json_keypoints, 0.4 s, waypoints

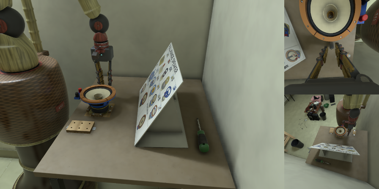R 378 143 85, 0 0 -100, -99 -17 0, 28. Camera 828 -681 539, -26 83 -49, 95 30 -1
{"arm": {"points": [377.6, 142.4, 204.6, 401.4, 146.7, 84.7, 354.4, 138.7, 84.6]}}

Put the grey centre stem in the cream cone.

{"arm": {"points": [377.3, 142.2, 187.0, 401.2, 146.5, 67.1, 354.2, 138.5, 66.9]}}
